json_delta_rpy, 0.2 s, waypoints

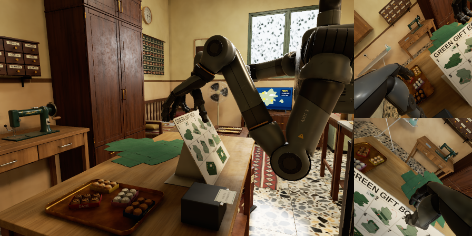R 551 -70 283, -23 -2 -97, 97 3 -23, 26, tips 17 26 124, 25 67 125, 6 69 125, -14 68 121. L 443 250 292, 0 0 -100, -100 0 0, 96, tips 17 13 122, 29 -106 123, 6 -107 125, -18 -107 121. Camera 181 895 400, 41 -90 -15, -91 -41 -1

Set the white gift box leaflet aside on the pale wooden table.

{"right": {"position": {"x": -5.0, "y": 3.1, "z": -27.2}, "grip": 0.17, "thumb": {"thumb_x": 0.0, "thumb_y": 5.0, "thumb_z": 0.0}, "index": {"index_x": -1.0, "index_y": -6.0, "index_z": 0.0}, "middle": {"middle_x": 0.0, "middle_y": -5.0, "middle_z": 0.0}, "ring": {"ring_x": 1.0, "ring_y": -6.0, "ring_z": 0.0}}, "left": {"position": {"x": -0.2, "y": 0.0, "z": 0.2}}}
